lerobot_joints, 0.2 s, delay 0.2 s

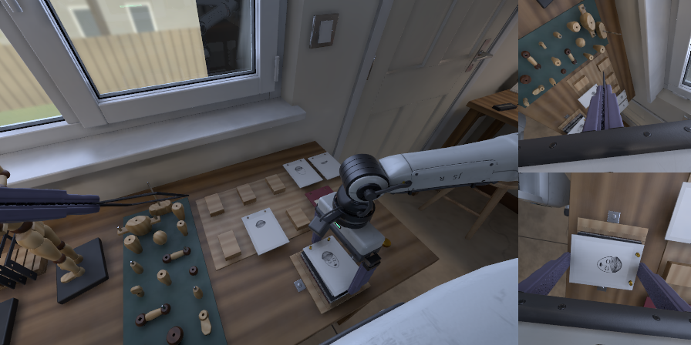R joints 83 72 -107 134 -102 78 -28, 278 -277 63, -10 0 -99, 99 3 -10, 123. L joints 101 66 -78 136 90 -66 -35, 414 125 320, 45 -46 -77, 80 -18 57, 2. Torso joints 378. Base. Camera 146 -31 570, 66 -27 -70, -38 -92 0
{"right_j1.pos": 83.3, "right_j2.pos": 71.8, "right_j3.pos": -106.7, "right_j4.pos": 133.7, "right_j5.pos": -102.4, "right_j6.pos": 77.6, "right_j7.pos": -28.1, "right_grip.pos": 96, "left_j1.pos": 100.6, "left_j2.pos": 66.1, "left_j3.pos": -78.4, "left_j4.pos": 136.0, "left_j5.pos": 90.3, "left_j6.pos": -65.6, "left_j7.pos": -34.7, "left_grip.pos": 1, "t1.pos": 378.0, "forward.pos": 0.0, "left.pos": 0.0, "turn_left.pos": 0.0}

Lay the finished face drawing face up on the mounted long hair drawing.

{"right_j1.pos": 79.7, "right_j2.pos": 74.0, "right_j3.pos": -108.9, "right_j4.pos": 137.4, "right_j5.pos": -113.9, "right_j6.pos": 72.9, "right_j7.pos": -24.1, "right_grip.pos": 100, "left_j1.pos": 100.6, "left_j2.pos": 66.1, "left_j3.pos": -78.4, "left_j4.pos": 136.0, "left_j5.pos": 90.3, "left_j6.pos": -65.6, "left_j7.pos": -34.7, "left_grip.pos": 0, "t1.pos": 378.0, "forward.pos": -0.2, "left.pos": 0.0, "turn_left.pos": 0.0}
